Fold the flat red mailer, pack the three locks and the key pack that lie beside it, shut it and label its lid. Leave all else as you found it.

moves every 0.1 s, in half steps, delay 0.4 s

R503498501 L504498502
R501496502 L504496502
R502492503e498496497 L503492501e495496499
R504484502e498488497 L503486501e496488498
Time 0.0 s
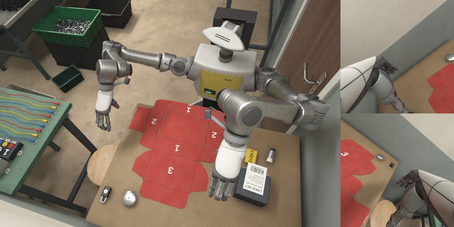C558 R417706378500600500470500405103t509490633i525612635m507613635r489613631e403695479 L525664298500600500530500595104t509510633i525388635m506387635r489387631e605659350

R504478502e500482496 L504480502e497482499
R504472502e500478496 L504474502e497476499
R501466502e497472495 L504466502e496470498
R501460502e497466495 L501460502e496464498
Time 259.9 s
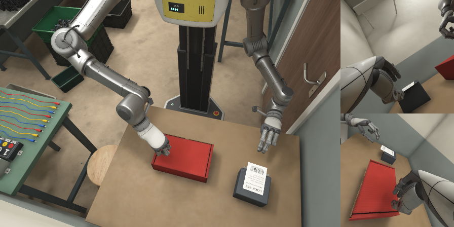C558 R474702336499600501576501435018t516534634i525568635m507568635r489543571e394626410 L579714338465549420519587545034t514474634i526424635m507424635r489457572e592691472

hold
hold
hold
R501500502 L500498500
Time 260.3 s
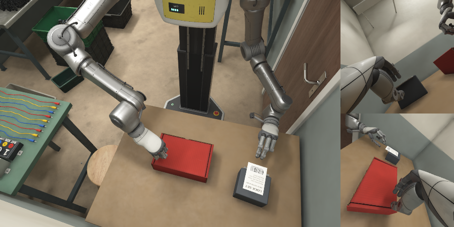C558 R471704335498600502582502443021t515532634i525570636m507569635r489543571e395621408 L578720335466548419519587545034t514475634i526424635m507424635r489457572e589692468

R501500502 L500498500
R501498502
hold
hold
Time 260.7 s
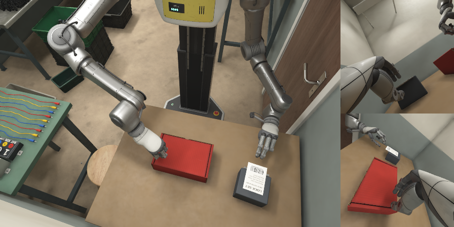C558 R471703335498600502582502443021t515532634i525569636m507569635r489543571e395621408 L578719335466549419519587545034t514475634i526424635m507424635r489457572e589692468

hold
L495498487t501497500i500503500m500503500e515498482
L490498471500502500500t501495500i500505500m500505500e526496466
L487500463500504500500e521498457
L487498463500504500500t501496500i500505500m500505500
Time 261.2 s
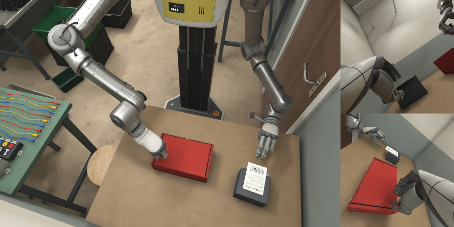C558 R471704335498600502582502443021t515532634i525569636m507569635r489543571e395622408 L578719335466549420519587545034t514475634i526424635m507424635r489457572e589692467

L488498465500504500500t501496500i500505500m500505500
L490498471500504500500i500505500m500505500
L492496484t501497500i500505500m500505500
Lt501497500i500505500m500505500
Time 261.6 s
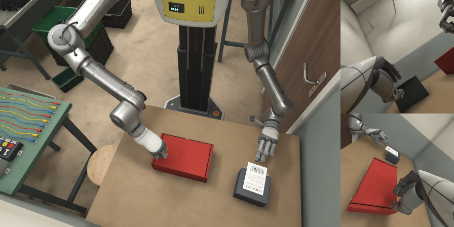C558 R471704335498600502582502443021t515532634i525569636m507569635r489543571e395622408 L576720329465549420520587544026t515470634i526428635m507428635r489457572e593691462

Lt501496500i500505500m500505500
Li500505500m500505500
Lt501496500i500505500m500505500
Lt501496500i500505500m500505500
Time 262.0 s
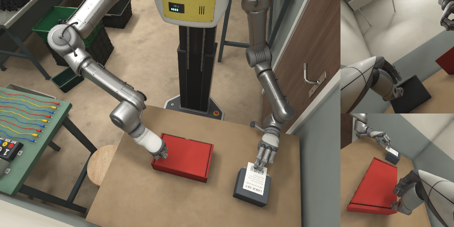C558 R471704334498600502582502443021t515532634i525569636m507569635r489543571e395622408 L574720322463548421521587544017t516467634i526434635m507434635r489457572e593692455

Li500506500m500505500
Lt501496501i500503500m500501500
Lt500499500m500502499
Lt500495498i499503498m499503498r500500499
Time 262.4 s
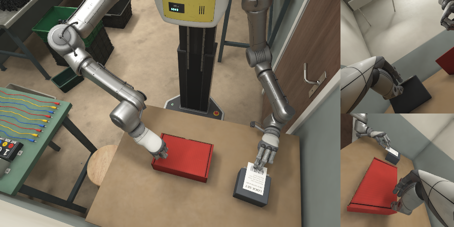C558 R471704335498600502582502443021t515532634i525569636m507569635r489543571e395622408 L574719323463549421521587544006t516463634i526440636m507440635r489457572e593692455

Lt501491496i498506497m499506497r500500497
Lt501489496i498507497m499507497
Lt501490497i498506498r500500497
Lt501490497r500500497
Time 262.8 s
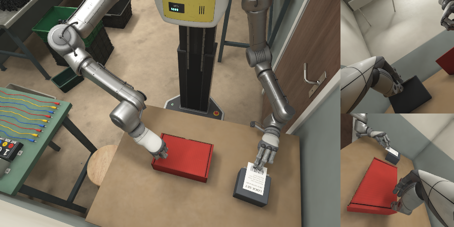C558 R471704335498600502582502443021t515532634i525569636m507569635r489543571e395622408 L574719323463548421521587544002t517460635i526442636m507442636r489457572e593692455

Lt500491497r500500497
L499494503t500491497r500500497
L499486503t500491497r500499497
L501474506t500491497r500499497
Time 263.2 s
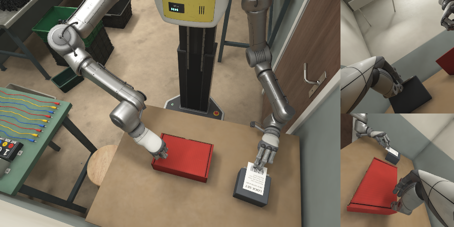C558 R471704335498600502582502443021t515532634i525569636m507569635r489543571e395622408 L574719322463548421521588544000t517459634i526443635m506443636r489457569e593692455

L504462511t500491497i499506498r500499497
L507450519t500491497r500499497e541486522
L507440524t499492497
L502434527t499492497r500499499
